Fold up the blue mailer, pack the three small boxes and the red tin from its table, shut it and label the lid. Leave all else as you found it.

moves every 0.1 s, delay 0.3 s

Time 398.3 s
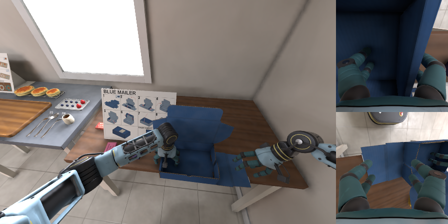C542 R580631312458591505410458511079t519452631i519547631m481548631r481452631e626561239 L498655331498600501401498512084t519550631i519450631m481450631r481550631e434601290 E504542

R457513504500500500500
R466520503500500498500
R476525502500500494500
R487527502499500490500t500503500i500495500m500496500r500504500 Lm500495499
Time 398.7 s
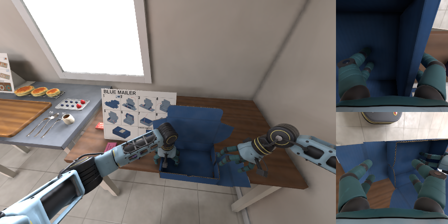C542 R563628314459591505410458511079t519452631i519548631m481548631r481452631e625565247 L498656331498600501401498512084t519550631i519449631m481450631r481550631e434601290 E504542

R496526500499500487500t500507500i500489500m500490500r500510500
R501520500499500487500t500503500i500495500m500496500r500504500
Rt500499500i500502500m500501500r500499500 Lm500499500
Rr500496500 Li500500501m500503501
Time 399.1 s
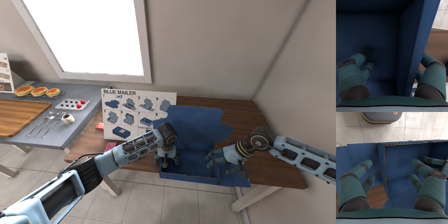C542 R554636315463593504408463511078t519452631i519547631m481548631r481453631e621570255 L498656331498600501401498512084t519550631i519449631m481450631r481550631e434601290 E504542

hold
Lm500503500
R500500500 Lm500503500
R502499500t500494500i500506500m500506500r500494500 Lm500504500
